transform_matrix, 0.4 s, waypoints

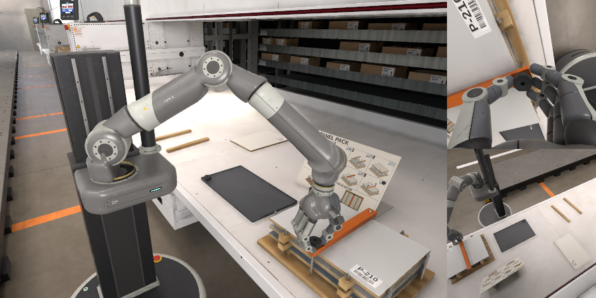R 492 474 720, 0 0 -100, -37 -93 0, 34, tips 0 -27 176, 30 24 177, 0 30 178, -30 23 177. Base. Camera 958 -152 1342, -78 49 -39, 54 84 -1
matrix: 0.930 -0.368 -0.003 0.492 -0.368 -0.930 -0.001 0.474 -0.003 0.002 -1.000 0.720; gripper: 0.034; thumb: 0.000 -0.027 0.176; index: 0.030 0.024 0.177; middle: 0.000 0.030 0.178; ring: -0.030 0.023 0.177
base: 0.000 0.000 0.000

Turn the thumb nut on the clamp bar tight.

matrix: 0.759 -0.651 0.002 0.492 -0.651 -0.759 -0.004 0.471 0.004 0.002 -1.000 0.720; gripper: 0.043; thumb: 0.000 -0.033 0.176; index: 0.030 0.029 0.177; middle: 0.000 0.035 0.178; ring: -0.030 0.027 0.177
